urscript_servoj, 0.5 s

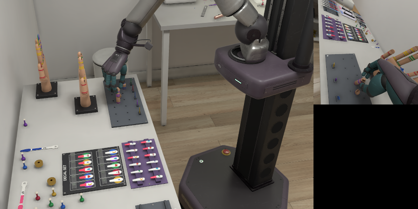R joints 28 42 -9 103 -108 -40 59, 514 -180 837, 0 0 -100, 88 48 0, 19, tips 15 30 124, 23 64 125, 7 64 125, -10 40 67, -21 39 60. Torso joints 653. Base. Camera 922 966 1629, -37 -72 -58, -90 44 1
servoj([0.4865, 0.7347, -0.1492, 1.7955, -1.8857, -0.7032, 1.0221])
rq_move(203)
set_thumb([0.015, 0.030, 0.124])
set_index([0.023, 0.064, 0.125])
set_middle([0.007, 0.064, 0.125])
set_ring([-0.010, 0.040, 0.067])
set_little([-0.021, 0.039, 0.060])
set_torso([0.653])
set_base([0.000, 0.000, 0.0000])

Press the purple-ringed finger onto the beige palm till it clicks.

rq_move(244)
set_thumb([0.015, 0.035, 0.124])
set_index([0.023, 0.055, 0.125])
set_middle([0.007, 0.054, 0.125])
set_ring([-0.010, 0.041, 0.067])
set_little([-0.021, 0.039, 0.059])
